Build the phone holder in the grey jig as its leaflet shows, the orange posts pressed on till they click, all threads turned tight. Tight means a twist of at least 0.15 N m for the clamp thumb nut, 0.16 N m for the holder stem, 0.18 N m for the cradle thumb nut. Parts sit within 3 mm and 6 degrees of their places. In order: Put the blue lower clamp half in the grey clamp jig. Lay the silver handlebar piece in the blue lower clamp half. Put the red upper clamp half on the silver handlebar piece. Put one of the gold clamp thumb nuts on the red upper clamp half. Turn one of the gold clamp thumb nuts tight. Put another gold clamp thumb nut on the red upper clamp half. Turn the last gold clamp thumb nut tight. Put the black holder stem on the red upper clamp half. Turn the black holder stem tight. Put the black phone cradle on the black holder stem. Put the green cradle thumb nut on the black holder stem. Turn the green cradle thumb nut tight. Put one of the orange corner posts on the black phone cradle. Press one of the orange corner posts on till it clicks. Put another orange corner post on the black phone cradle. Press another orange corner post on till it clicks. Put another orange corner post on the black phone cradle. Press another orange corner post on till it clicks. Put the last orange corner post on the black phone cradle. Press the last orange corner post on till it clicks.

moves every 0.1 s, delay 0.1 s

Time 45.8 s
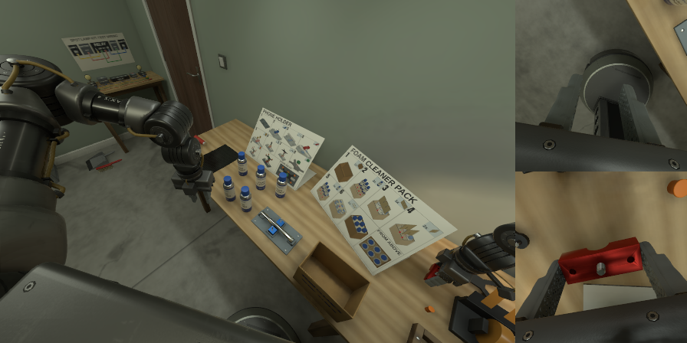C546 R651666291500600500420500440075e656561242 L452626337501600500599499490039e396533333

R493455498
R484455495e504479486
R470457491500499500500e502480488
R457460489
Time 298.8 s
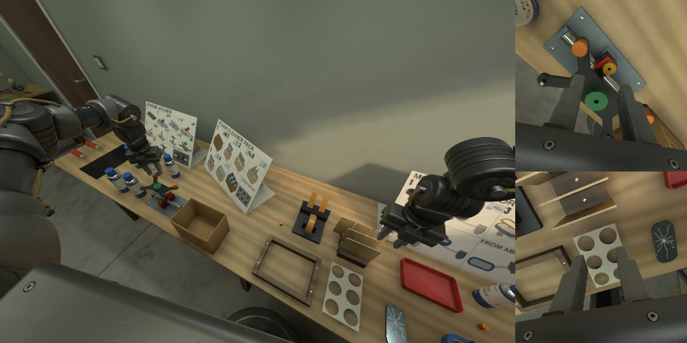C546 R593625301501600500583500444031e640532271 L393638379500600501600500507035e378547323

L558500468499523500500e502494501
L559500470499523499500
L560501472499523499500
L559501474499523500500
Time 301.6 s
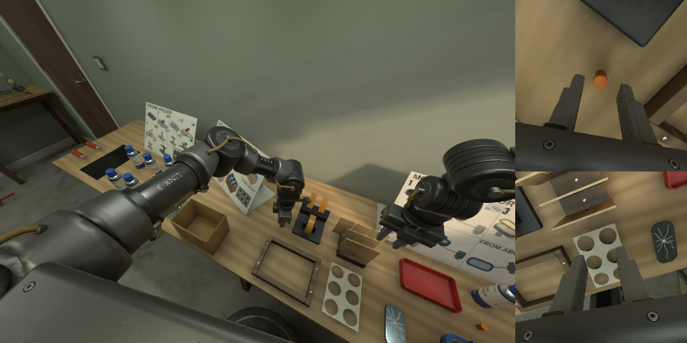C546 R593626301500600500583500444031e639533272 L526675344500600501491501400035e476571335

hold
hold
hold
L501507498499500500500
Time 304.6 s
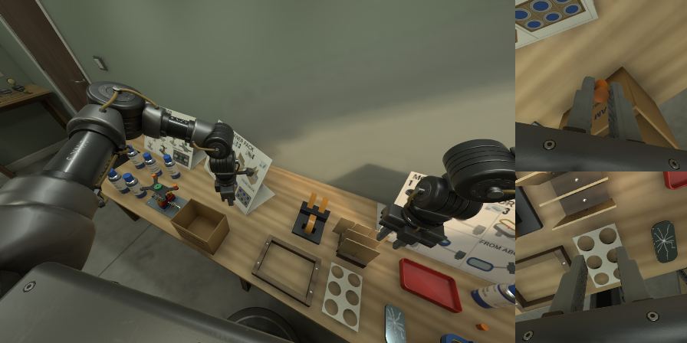C546 R593626301500600500583500444031e640532272 L464644354500600500517500401015e415545342

L447490527500493501500
L448492532500493501500
L450494535500493500500
L453496536500493500500
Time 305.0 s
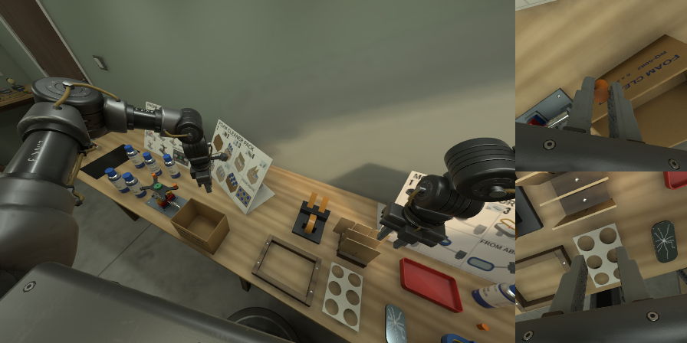C546 R593625301500600500583500444031e640532272 L445641366500600499526499403015e400544336

L459497534500494501500
L468498528500495501500
L481499518501497500500
L490500510501498500500
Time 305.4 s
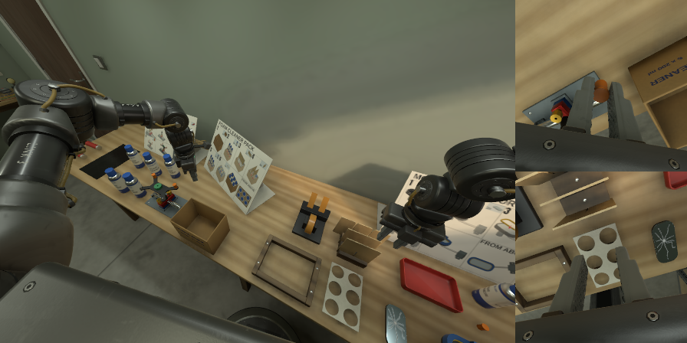C546 R593625301501600500583500444031e640532271 L431640378500600499533499406015e397544335

hold
L500500501
hold
hold
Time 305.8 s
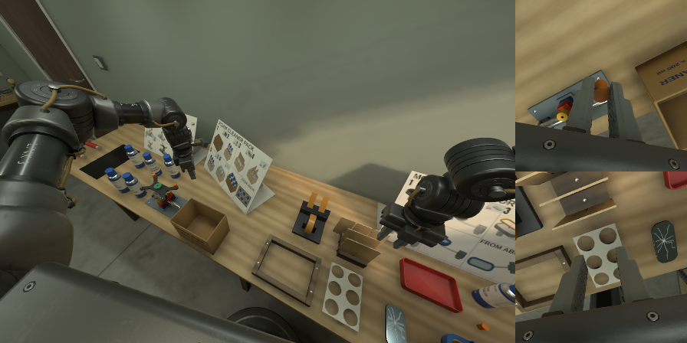C546 R593626301500600500583500444031e640532272 L430641379500600500534500406015e397544335

hold
L500499499
Le502496501
L500500499
hold
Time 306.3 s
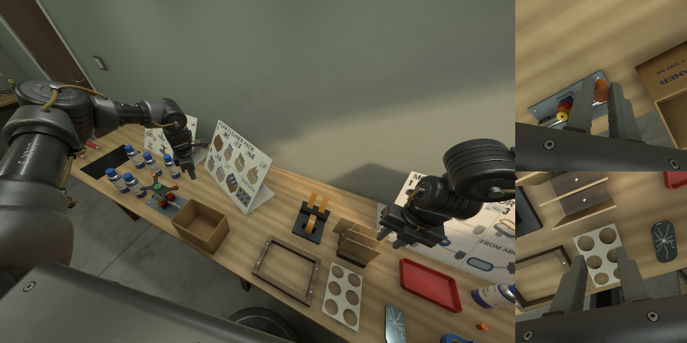C546 R593627301501600500583500444031e640533272 L430642379500600500534500406015e397544335

hold
hold
B499500500
B491500500
B476500500
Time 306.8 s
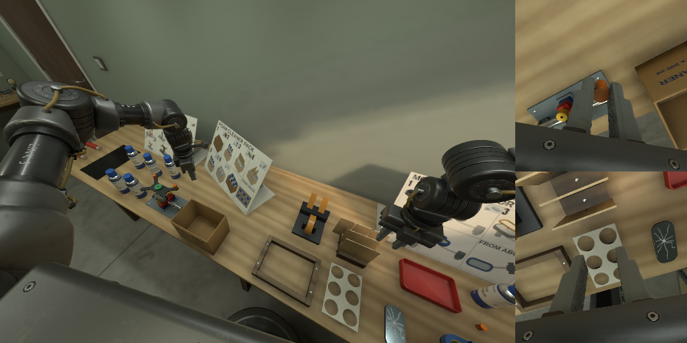C546 R593627301500600500583500444031e639533271 L430642379500600500534500406015e397544334

L500498497 B461500500
B451500500
B448500500
B452500500
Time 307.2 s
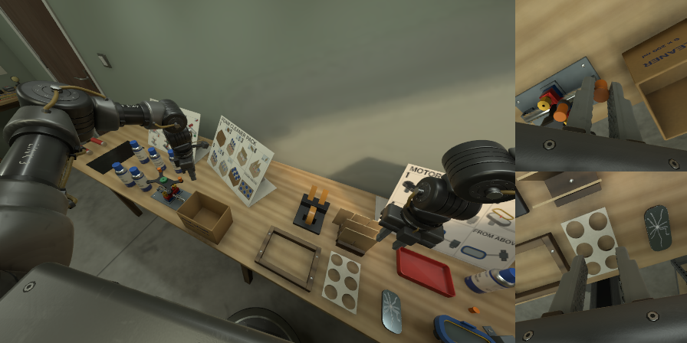C546 R593627300500600500583499444031e639533268 L430642378500600499534499406015e396544331

B462500500
B477500500
hold
hold
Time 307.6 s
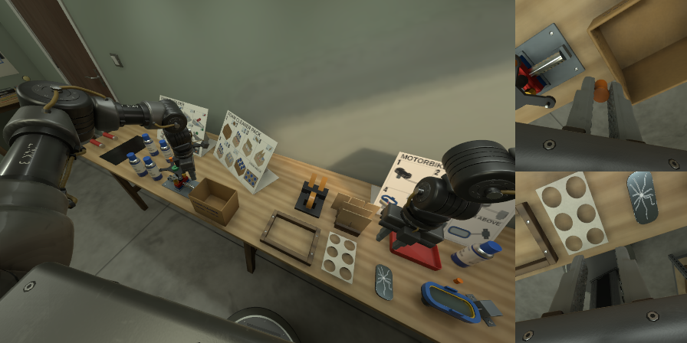C545 R593627301501600501583500444031e640533273 L430641379500600500534500406015e397545336

hold
hold
hold
hold
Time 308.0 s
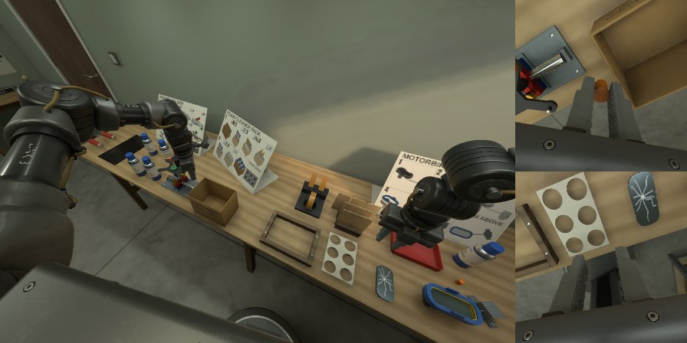C546 R593627301500600500583500444031e640533272 L430642379500600500534500406015e397544335

hold
hold
L492500504500495500500
L480499507500489500500
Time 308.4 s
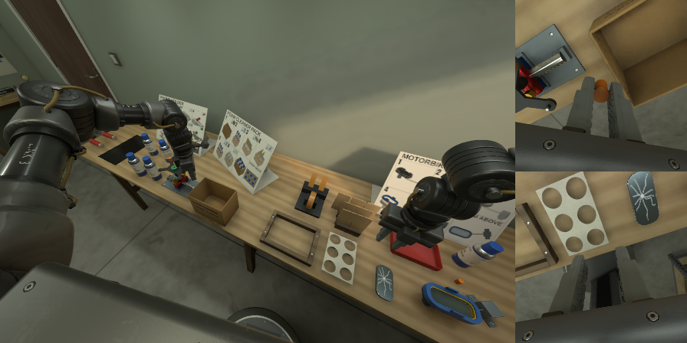C546 R593627301500600500583500444031e640533272 L430642379500600500534500406015e397545335

L462500514500479500500
L450501520500471500500
L457503518500475500500
L473505511501485501500
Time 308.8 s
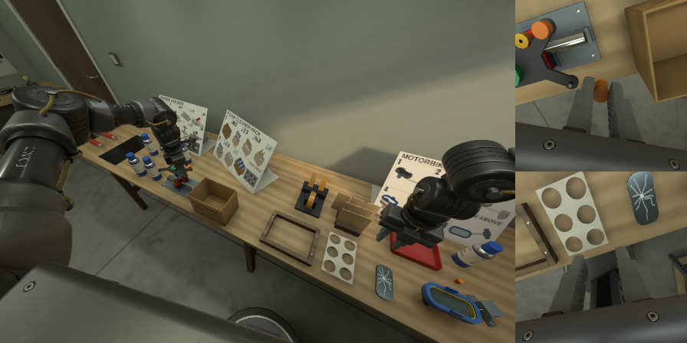C546 R593627301501600500583500444031e640533272 L413642386501600499563499423015e393548334

L488506505501493501500
L497506501
L501504500
L500502500
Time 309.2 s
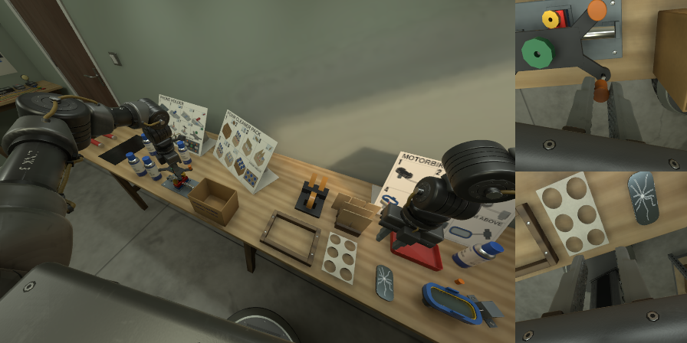C546 R593627301500600500583500444031e639533272 L408645388500600500570500429015e393550334

hold
hold
L502503499
L503506499
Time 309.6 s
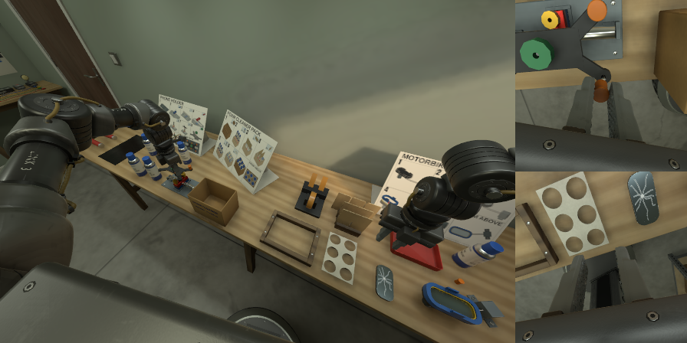C546 R593627301501600500583500444031e640533272 L408645388500600500570500429015e393550334

L502506499
L500504500
L499503500
hold
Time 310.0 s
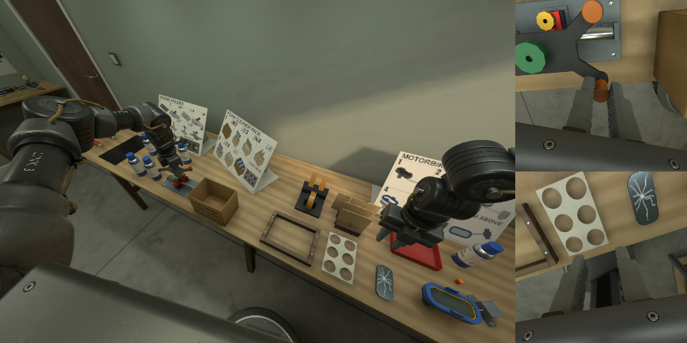C546 R593627301500600500583500444031e640533272 L409647388500600500570500429015e394551334

hold
hold
L501499499499500500500
L501499499499500501500
L501500500
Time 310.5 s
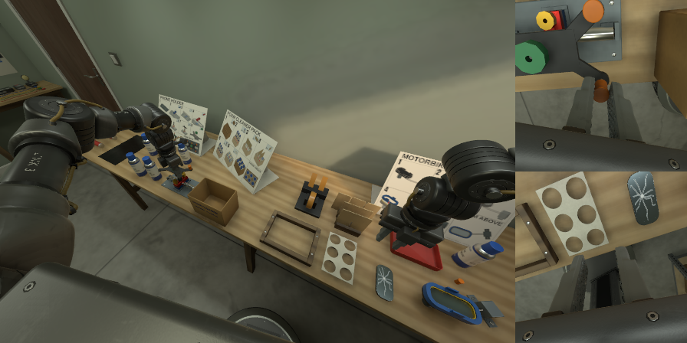C546 R593627301501600500583500444031e640533272 L409648387500600499570500429015e394551334

L501501500
L500502500
L500503500
hold
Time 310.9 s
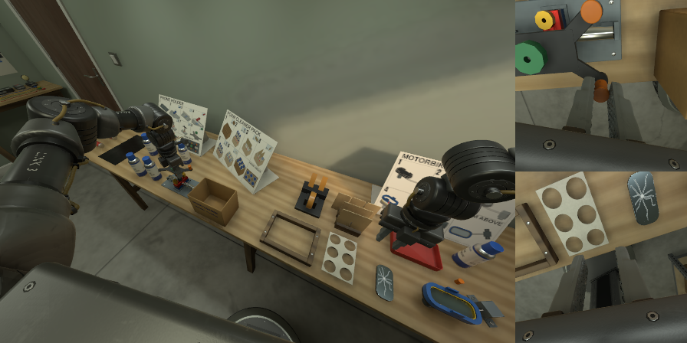C546 R593627301501600500583500444031e640533272 L409648387499600499570500429015e395552334

hold
hold
L500501500
L500503500500500500513
hold
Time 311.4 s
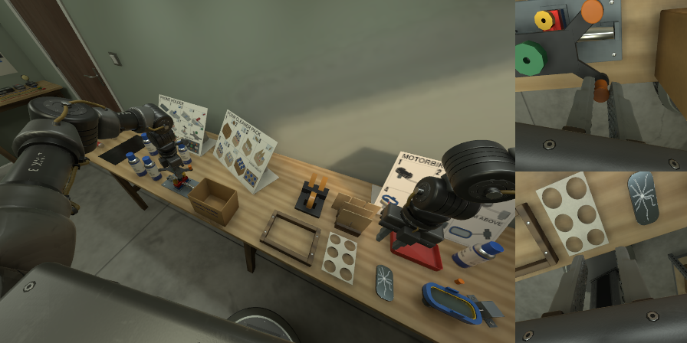C546 R593627301501600500583500444031e640533272 L409649388499600499570500429015e395552335

hold
hold
L500499500
L500493500
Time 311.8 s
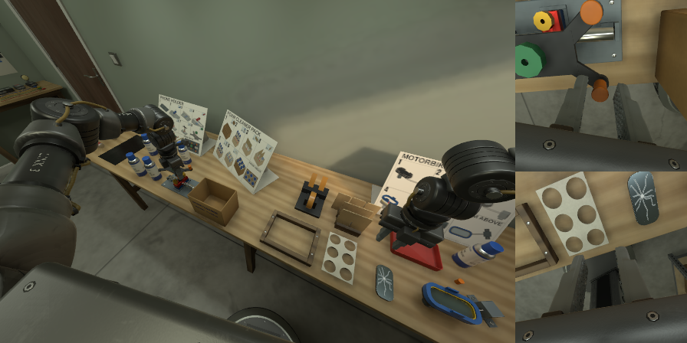C546 R593627301501600500583500444031e640533272 L409649388499600499570500429028e395553335

L500487500
L500488499
L500493499500500499500
hold
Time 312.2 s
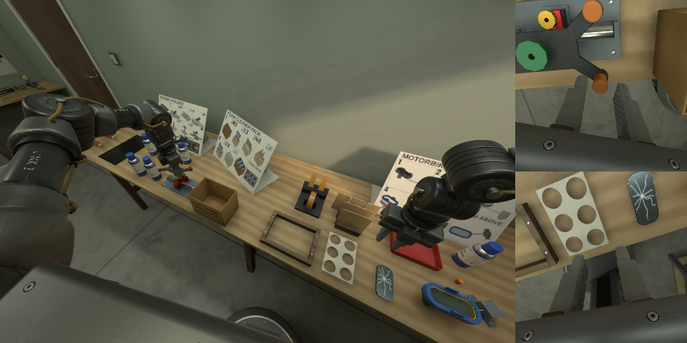C546 R593627301500600500583500444031e640533272 L409645387500600499570500429028e394550334

hold
hold
L500500499500500500472
hold
hold
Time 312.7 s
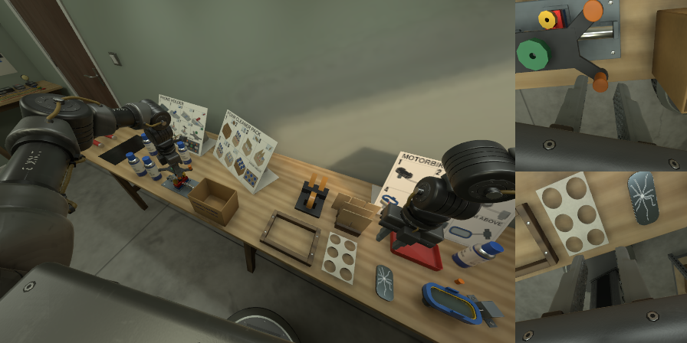C546 R593627301500600500583500444031e640533272 L409645387500600499570499429027e393550334

hold
hold
hold
L500501500
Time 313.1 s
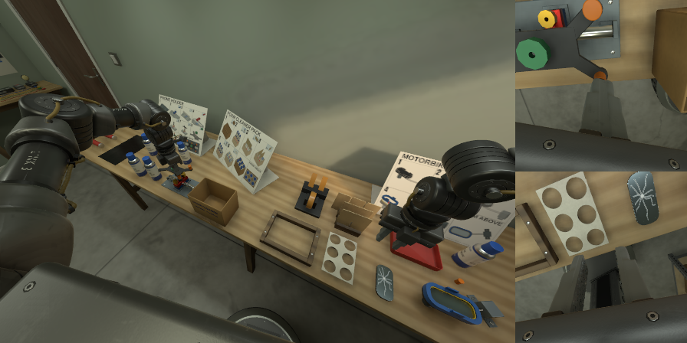C546 R593627301501600500583500444031e640533272 L409645387500600499570499429000e394550334

L500505500
L500508501
L499508501
L499507501
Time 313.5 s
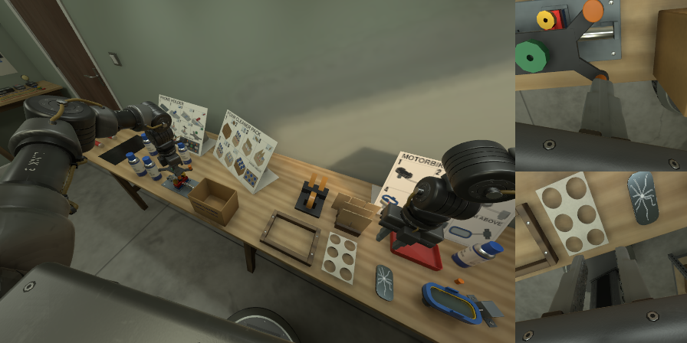C546 R593627301500600500583500444031e640533272 L409647388500600499570499429000e394551334

L498508501
L498508502
hold
L497504502
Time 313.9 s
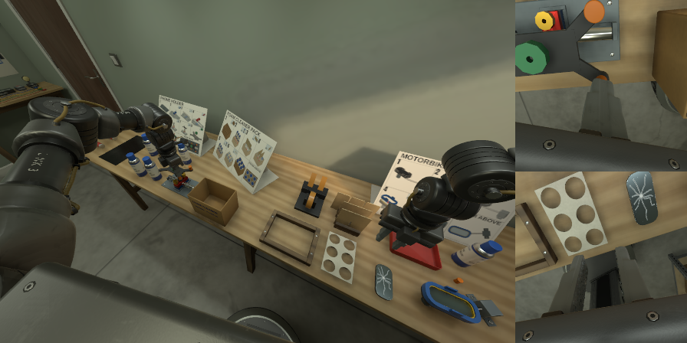C545 R593627301500600500583500444031e639533273 L409648388500600499570499429000e394552335

L498498501
L499495500
L501494499
L501495498501500500529
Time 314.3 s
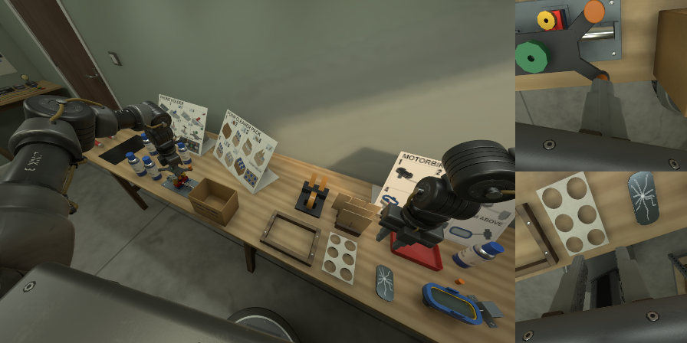C546 R593627301501600500583500444031e640533272 L409646387500600499570499429000e394551334

hold
hold
hold
hold
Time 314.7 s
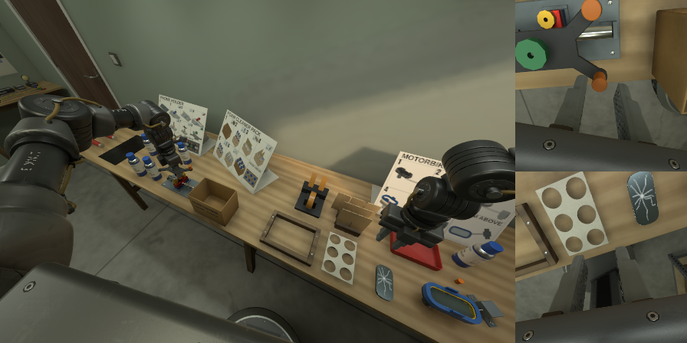C546 R593627301501600500583500444031e640533272 L409646387500600500570500429029e393550334

hold
L500503500
L500510500
L500512500
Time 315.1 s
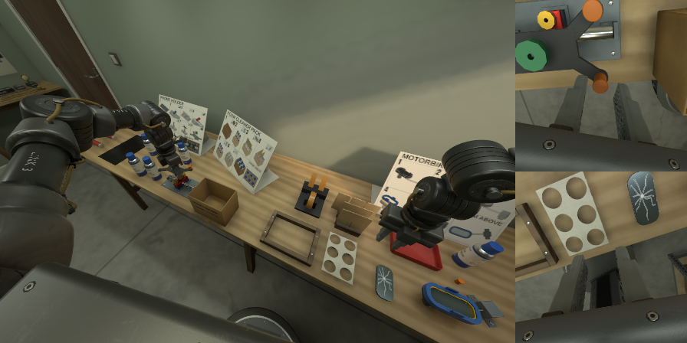C546 R593627301500600500583500444031e640533272 L409647388500600500570500429029e394552334

L500508500
L500503500
hold
L500500499500500500471
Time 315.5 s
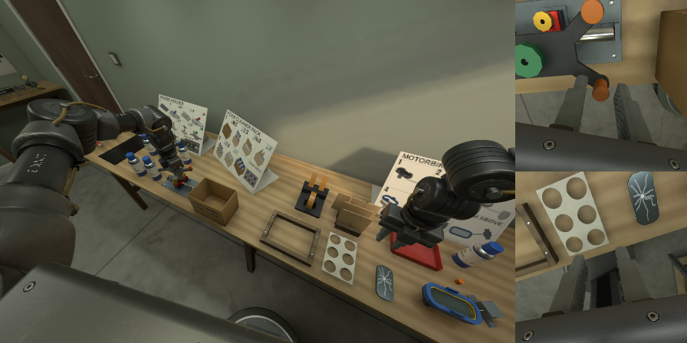C546 R593627301501600500583500444031e640533272 L409650387500600500570500429029e394553334

hold
L500500500
hold
hold
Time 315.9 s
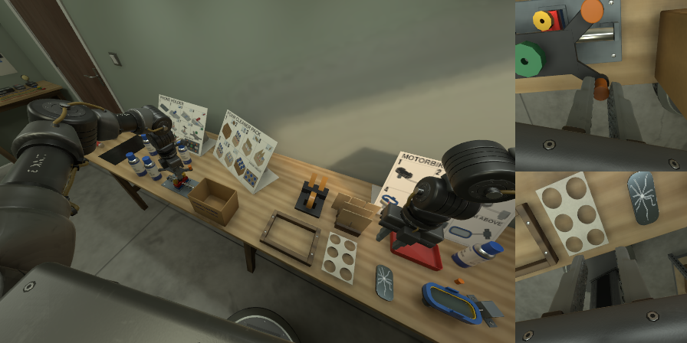C546 R593627301501600500583500444031e640533272 L409650387500600500570500429015e394553334

L500499500
L500498500
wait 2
L500500500
L500501500500500501512
hold
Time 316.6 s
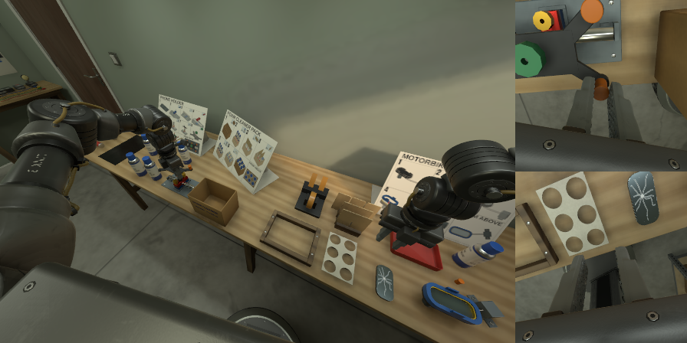C546 R593627301501600500583500444031e640533272 L409650388500600500570500429016e394553334

hold
L500501500
R501500500500501500500 L500499500
R506504499500505500500 L500492500
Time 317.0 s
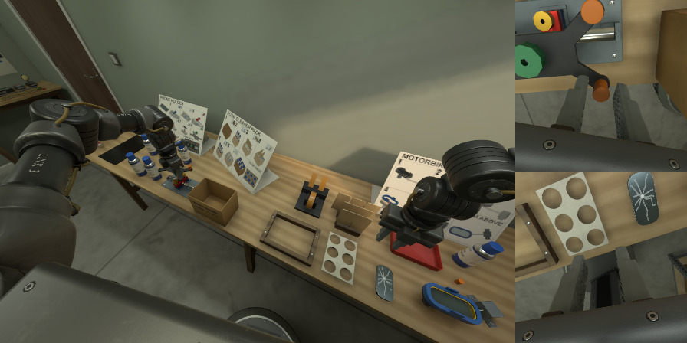C546 R593627301501600500583500444031e640533272 L409650387500600500570500429027e395553334

R514508497500511500504 L501484499
R526512495500522500500 L505479495500498500500
R538515493500532500500 L510477489500495500500
R549519492500540500500 L518478478500492500500
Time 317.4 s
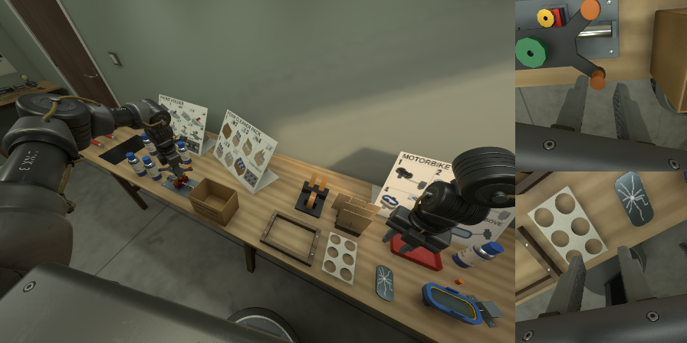C546 R603632299500600500562499421035e646538264 L411642385500600500573500431027e392548332

R556522491500546500500e523517460 L527480468500488500500
R557525491501547500500e518517463 L534482460500485500500
R557526491501547500500e515518466 L538483455500482500500e493485493
R557528491500548500500e511519471 L540485453499481500500e499483497
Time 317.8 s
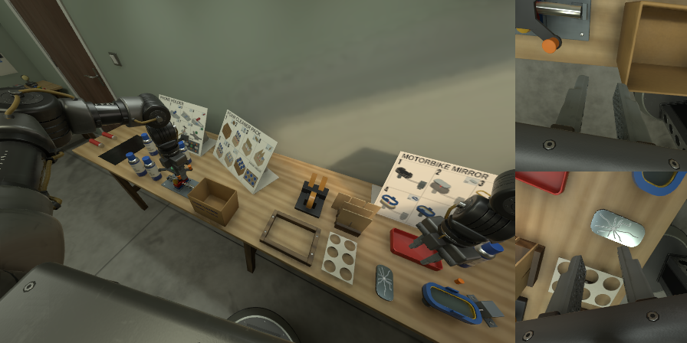C546 R628642296499600500496500400035e654546248 L425634369500600501586501449027e386543328

R558530491500548499500e508518477 L541487452499481500500e504488501
R558531492500548499500e505518483 L541489453499482499500e510486504
R557531492500548499500e503517488 L540490454499482499500e516484507
R557531492500548499500e502518493 L536492457499483500500e521488510
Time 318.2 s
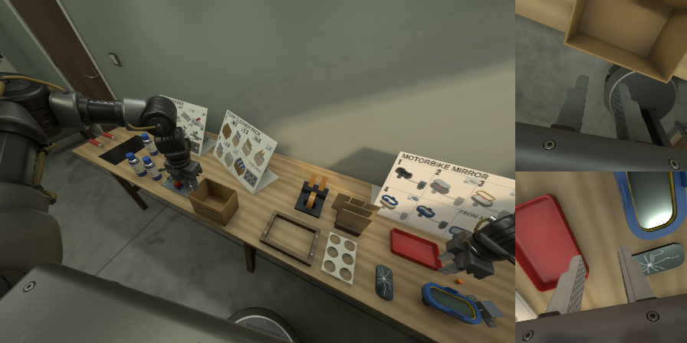C546 R652656292499600499431499428035e656554241 L442629349500600501596500474027e389537330

R557531492501548499500e500519500 L532493463499485500500e521492510
R552531493501544499500 L523495473499490499500
R543529495500536499500 L514497484498494499500
R530527497500526499500 L506499492
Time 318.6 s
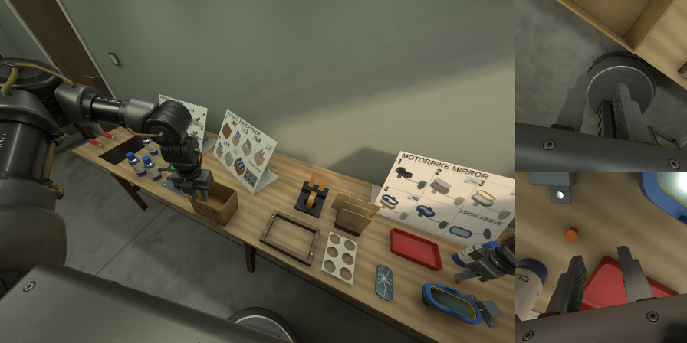C546 R675669288500600499401500484035e655562243 L452626338500600500599500490027e395534333

R517523499501515500500 L501500498499499500500
R507514500501507500500
hold
L500500499
